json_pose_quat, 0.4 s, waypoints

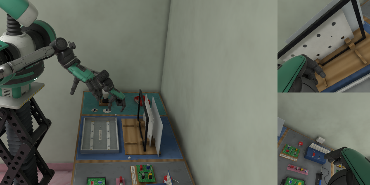R 423 -221 471, 0 0 -100, 100 0 0, 96, tips 15 -12 123, 21 106 124, 4 106 125, -13 107 122, -28 104 102. L 459 223 168, -8 -2 -100, -94 -33 8, 36, tips 15 -8 124, 15 -75 125, 7 -43 75, -10 -40 66, -21 -39 60. Base. Camera 779 -1264 1015, -12 89 -43, 98 17 7
{"right": {"position": [0.423, -0.221, 0.471], "rotation": [0.000, -0.707, -0.707, 0.001], "gripper": 0.096, "thumb": [0.015, -0.012, 0.123], "index": [0.021, 0.106, 0.124], "middle": [0.004, 0.106, 0.125], "ring": [-0.013, 0.107, 0.122], "little": [-0.028, 0.104, 0.102]}, "left": {"position": [0.459, 0.223, 0.168], "rotation": [0.033, 0.815, -0.578, -0.027], "gripper": 0.036, "thumb": [0.015, -0.008, 0.124], "index": [0.015, -0.075, 0.125], "middle": [0.007, -0.043, 0.075], "ring": [-0.010, -0.040, 0.066], "little": [-0.021, -0.039, 0.060]}, "base": [0.000, 0.000, 0.000]}

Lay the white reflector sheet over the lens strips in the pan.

{"left": {"position": [0.495, 0.242, 0.235], "rotation": [0.036, 0.826, -0.562, -0.030], "gripper": 0.014, "thumb": [0.015, -0.024, 0.125], "index": [0.015, -0.061, 0.126], "middle": [0.006, -0.043, 0.074], "little": [-0.022, -0.039, 0.060]}, "base": [0.000, 0.001, -0.001]}
